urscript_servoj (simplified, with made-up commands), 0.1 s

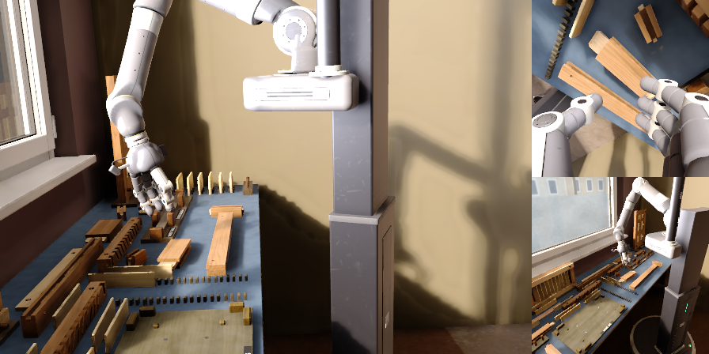R joints -4 57 20 111 -44 42 68, 427 139 163, -27 -12 -96, 84 -51 -17, 50, tips 0 -38 176, 30 35 178, 0 35 178, -30 35 178. Torso joints 979. Base. Camera -411 1313 529, 40 -89 -21, -92 -40 -4
servoj([-0.0619, 0.9926, 0.3516, 1.9436, -0.7701, 0.7281, 1.1804])
rq_move(172)
set_thumb([0.000, -0.038, 0.176])
set_index([0.030, 0.035, 0.178])
set_middle([0.000, 0.035, 0.178])
set_ring([-0.030, 0.035, 0.178])
set_torso([0.979])
set_base([0.000, 0.000, 0.0000])

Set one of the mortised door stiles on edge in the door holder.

servoj([-0.1036, 1.0216, 0.3634, 1.8890, -0.8049, 0.7303, 1.1189])
rq_move(173)
set_index([0.030, 0.036, 0.178])
set_middle([0.000, 0.036, 0.178])
set_ring([-0.030, 0.036, 0.178])
set_base([0.000, 0.000, -0.0002])
